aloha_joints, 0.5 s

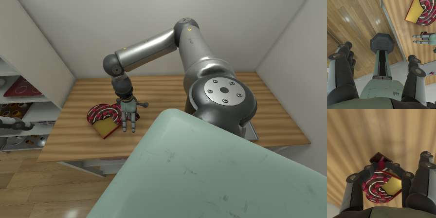R joints 88 62 -101 122 -81 -6 36, 412 -304 881, -2 0 -100, -39 92 0, 14, tips 0 -17 145, 23 91 139, 0 16 147, -23 94 137. L joints 147 19 -108 110 -73 51 -89, 409 48 1225, 0 0 -100, 0 -100 0, 126, tips 0 76 145, 23 -74 147, 0 -74 147, -23 -74 147. Torso joints 744. Base. Head -60 54. Camera 91 -65 1460, 29 -50 -81, -87 -50 0
[2.563, 0.327, -1.881, 1.922, -1.268, 0.888, -1.557, 1.00, 0.000, 0.076, 0.145, 0.023, -0.074, 0.147, 0.000, -0.074, 0.147, -0.023, -0.074, 0.147, 1.541, 1.084, -1.763, 2.122, -1.407, -0.112, 0.633, 0.11, 0.000, -0.017, 0.145, 0.023, 0.091, 0.139, 0.000, 0.016, 0.147, -0.023, 0.094, 0.137, 0.744, 0.000, 0.000, 0.000, -1.050, 0.949]

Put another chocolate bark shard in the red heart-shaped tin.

[2.559, 0.328, -1.877, 1.928, -1.265, 0.882, -1.548, 1.00, 0.000, 0.076, 0.145, 0.023, -0.074, 0.147, 0.000, -0.074, 0.147, -0.023, -0.074, 0.147, 1.720, 0.655, -2.010, 1.690, -1.224, 0.081, 0.753, 0.00, 0.000, -0.011, 0.143, 0.023, 0.090, 0.139, 0.000, 0.008, 0.144, -0.023, 0.094, 0.137, 0.746, 0.000, 0.000, 0.000, -1.047, 0.949]
